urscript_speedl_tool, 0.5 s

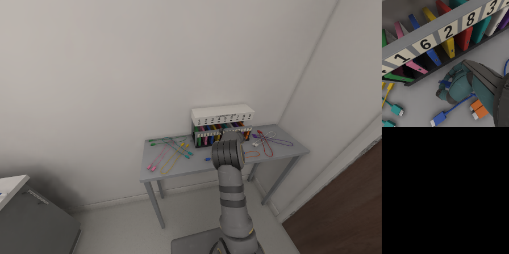R 144 605 596, -79 61 6, 49 56 67, 3, tips 16 28 91, 15 49 92, 5 38 53. Base. Camera 1504, 0 59 81, 100 0 0

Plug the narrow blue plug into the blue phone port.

speedl(in_tool([-0.013, 0.003, 0.019, -0.34, -0.19, -0.53]), a=5)
rq_move(254)
set_thumb([-0.002, -0.018, 0.012])
set_index([-0.004, 0.016, 0.014])
set_middle([0.000, 0.000, -0.002])
set_base([0.000, 0.000, 0.000])
